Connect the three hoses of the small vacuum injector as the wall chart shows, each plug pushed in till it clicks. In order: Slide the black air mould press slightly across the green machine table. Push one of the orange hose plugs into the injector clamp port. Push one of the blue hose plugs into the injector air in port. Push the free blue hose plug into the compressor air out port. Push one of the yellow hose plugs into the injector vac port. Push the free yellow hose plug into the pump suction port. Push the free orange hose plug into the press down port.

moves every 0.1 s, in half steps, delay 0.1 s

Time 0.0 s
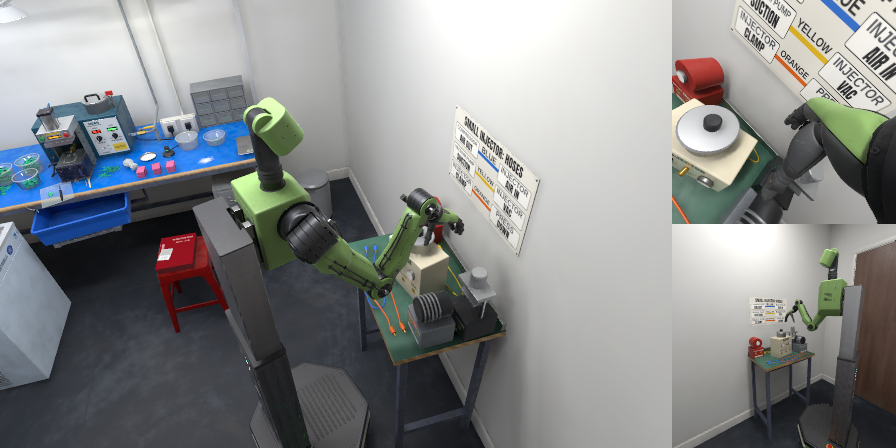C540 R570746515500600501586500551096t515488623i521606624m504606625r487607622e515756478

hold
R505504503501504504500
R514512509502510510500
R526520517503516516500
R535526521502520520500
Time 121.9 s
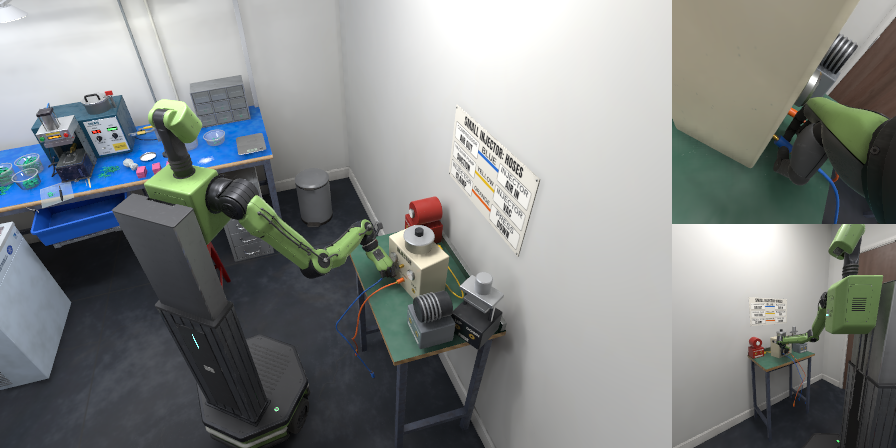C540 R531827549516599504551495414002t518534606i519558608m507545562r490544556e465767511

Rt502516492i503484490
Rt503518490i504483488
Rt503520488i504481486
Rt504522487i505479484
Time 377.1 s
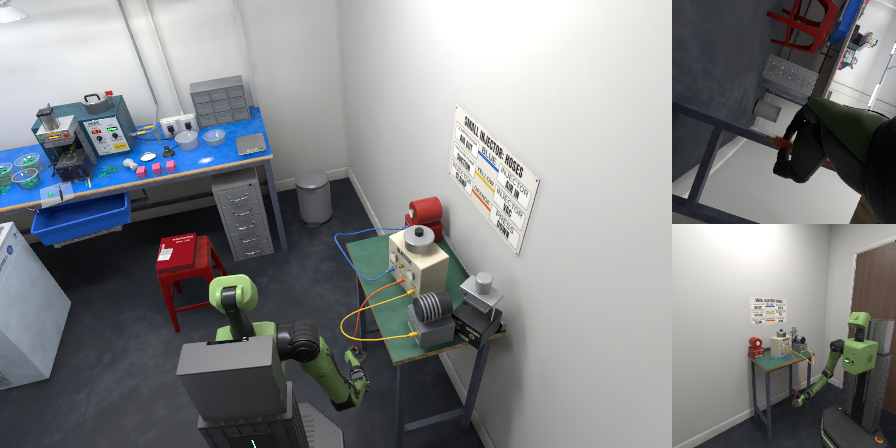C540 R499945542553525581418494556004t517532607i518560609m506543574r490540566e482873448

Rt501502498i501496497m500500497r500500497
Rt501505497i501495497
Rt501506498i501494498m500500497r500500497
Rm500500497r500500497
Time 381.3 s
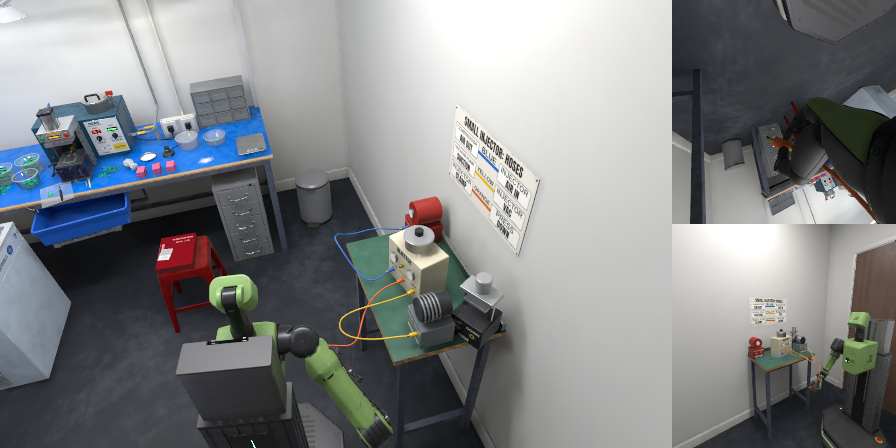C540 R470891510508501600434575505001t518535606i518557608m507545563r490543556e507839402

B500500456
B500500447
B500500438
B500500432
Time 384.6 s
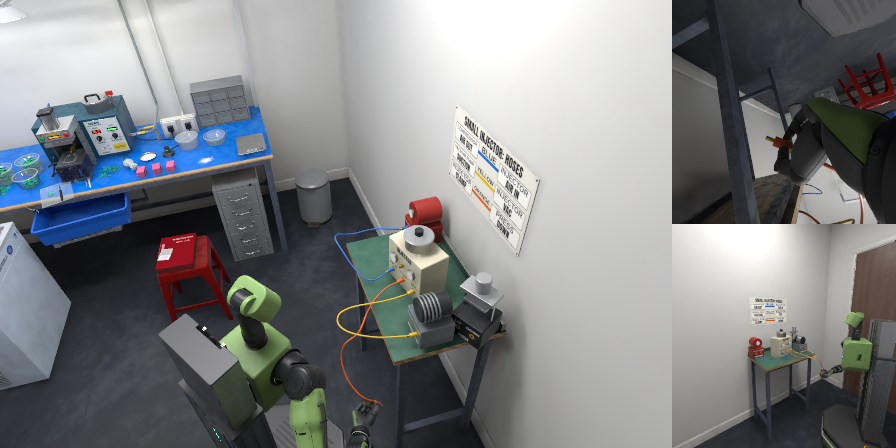C540 R511885450558477578452568555001t518535606i519557608m507545563r490543556e471835344

R514468489526472488500
R517464486524472487500
R521460485524472487500
R523456483522472487500
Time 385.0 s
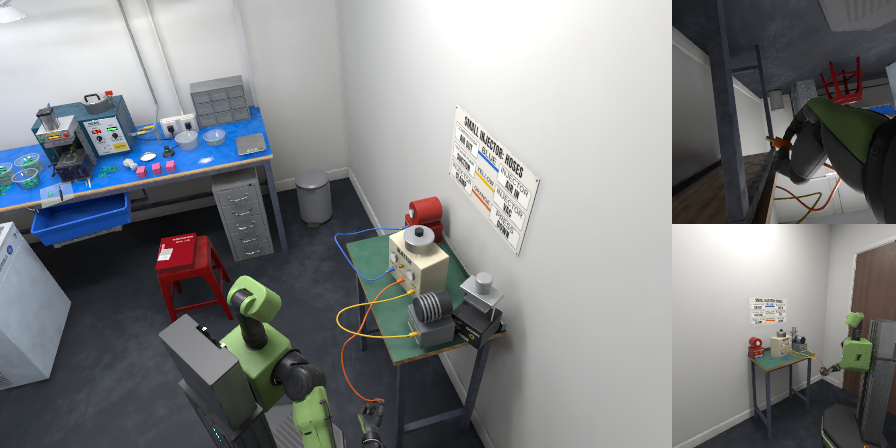C540 R514878447539459582447563557001t518535606i519557608m507545563r490543556e482832345

R525452484522470487500
R530448486522470487500
R536442486520468488500
R540438485517468486500
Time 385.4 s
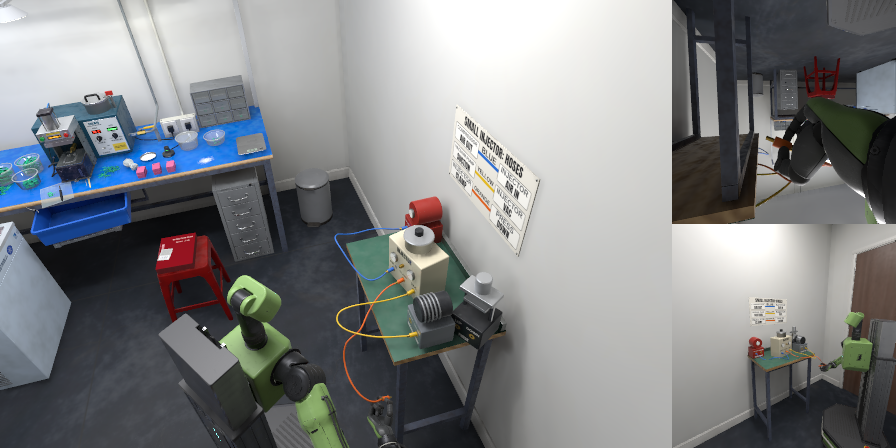C540 R518868444516443581440559554001t518535606i519557608m507545563r490543556e494828348

R546434486515468485500
R551428489513468483500
R562422495506470480500
R573418499499474478500
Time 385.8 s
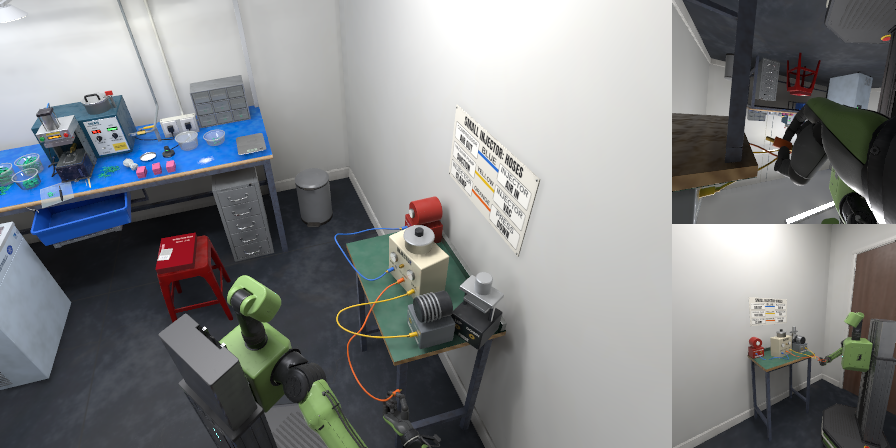C540 R527853441490435575435561545001t517535606i519557608m507545563r490543556e509820354

R578416504495478475500
R579418508490486471500
R576424512484492471500
R572432513481496469500
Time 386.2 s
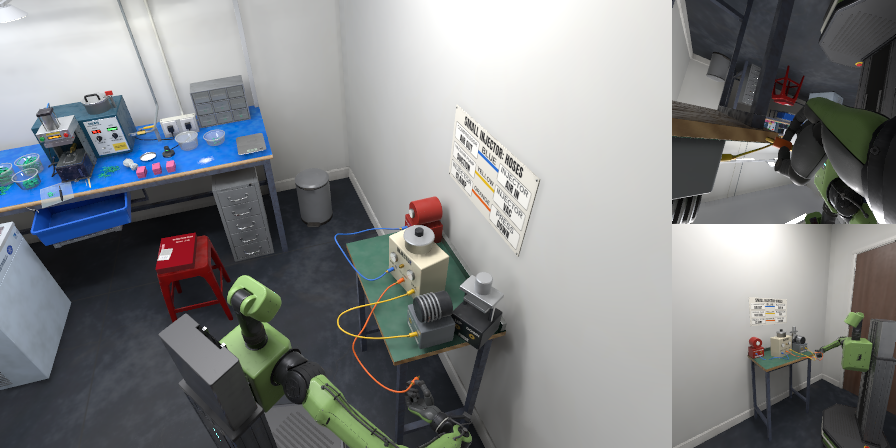C540 R543836442466442574441575531001t517535606i519557608m507545563r490543556e522804362

R569446516479502470500
R568456520480508472500
R562468524480510472500
R558474524477508470500
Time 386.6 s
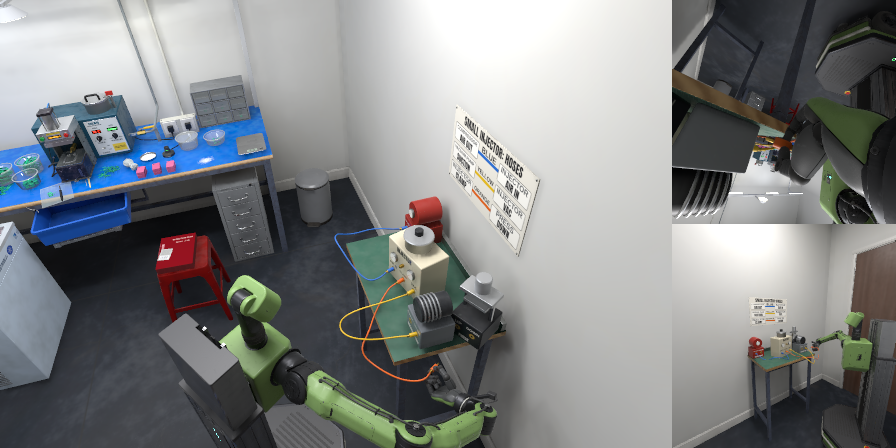C540 R557825446456464582460590519001t517535606i519557608m507545563r490543556e529787370

R555478527477506470500
R551482530479506470500
R549486530479504468500
R549488530479502468500
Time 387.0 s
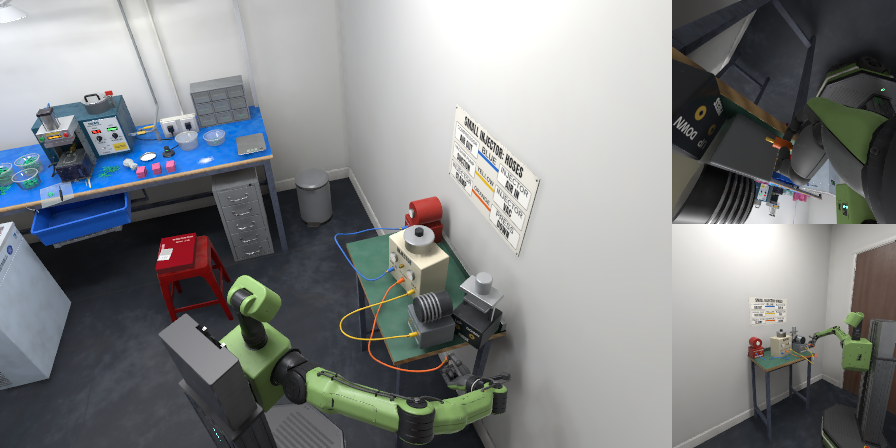C540 R569821451455487588483598505001t517535606i519557608m507545563r490543556e532774379

R548490535479500468500
R544492536479500470500
R535496529484498475500
R523498522488498484500
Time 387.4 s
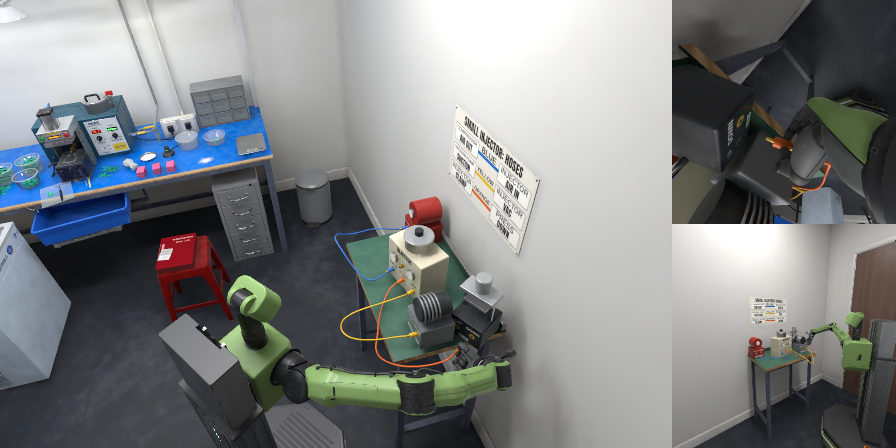C540 R579820458454512588506599490001t517535606i519557608m507545563r490543556e534764392

R513498512494500493500
hold
R500500500
R500500500500500500500
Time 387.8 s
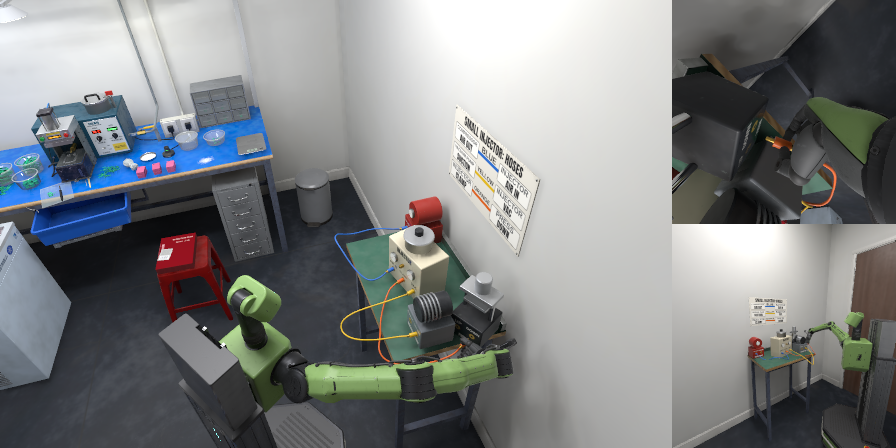C540 R582820461455520587514598485001t517535606i519557608m507545563r490543556e535761397

hold
hold
hold
R506510511493504497500
R513518522489508494500
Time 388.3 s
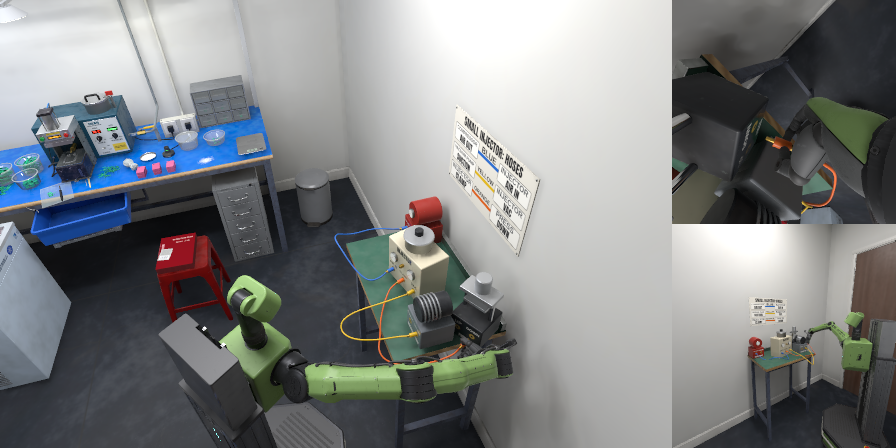C540 R583820461455520587514598485001t517535606i519557608m507545563r490543556e535761397

R515516521489506494500
R513510514491502494500
R508504507
hold
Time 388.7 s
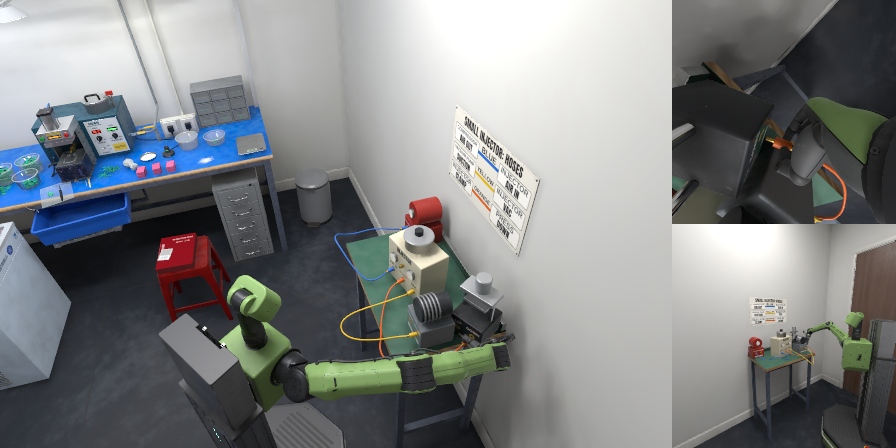C540 R585823465460528587517596477001t517535606i519557608m507545563r490543556e535760402

hold
hold
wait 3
R504500501498500498500
R507500505495500497500
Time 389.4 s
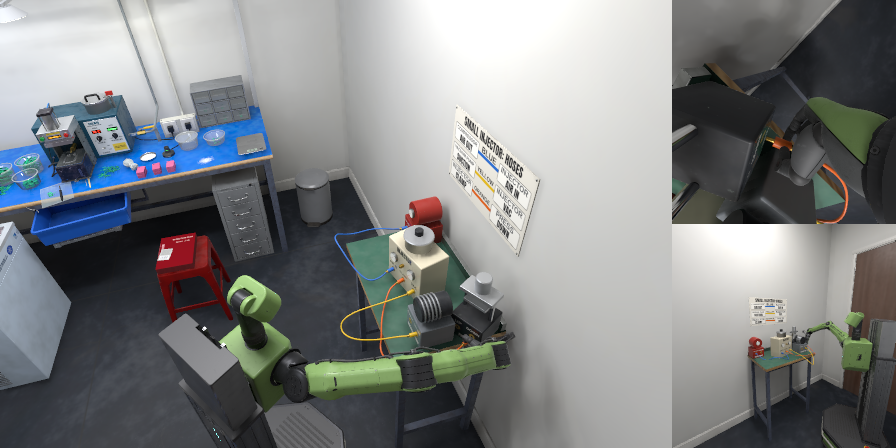C540 R586824465460529587518596476001t517535606i519557608m507545563r490543556e535760403

R508500509495500497500
R508500509495500495500
R508498507
R505498503
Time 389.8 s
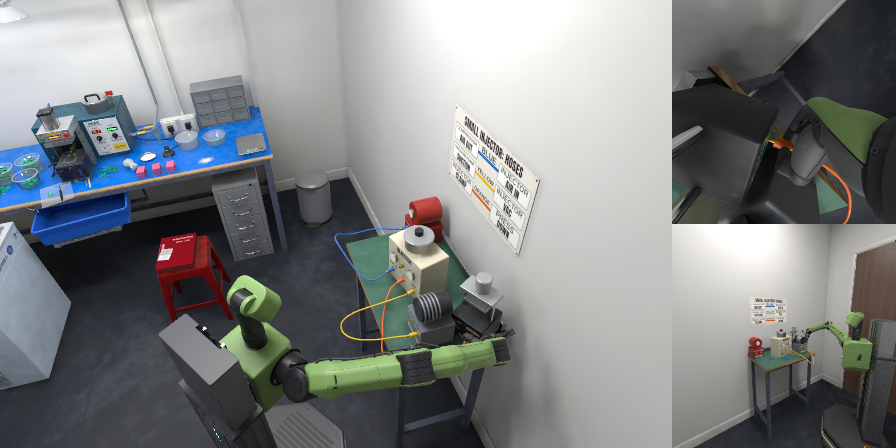C540 R587824467460533586520594473001t517535606i518557608m507545563r490543556e536760405

hold
hold
hold
hold
